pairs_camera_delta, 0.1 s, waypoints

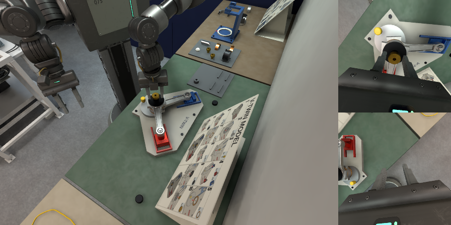R -345 -20 652, 22 83 52, -88 40 -26, 44. L -59 -75 779, 3 59 81, 99 -10 4, 43. Base. Camera 705, -3 -59 -81

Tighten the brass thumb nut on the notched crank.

R: position x=+1 y=+0 z=+0 rotation rx=+0.1 ry=-0.3 rz=-0.6 | L: position x=+1 y=+0 z=+0 rotation rx=+0.0 ry=+0.4 rz=+0.6 grip=-43
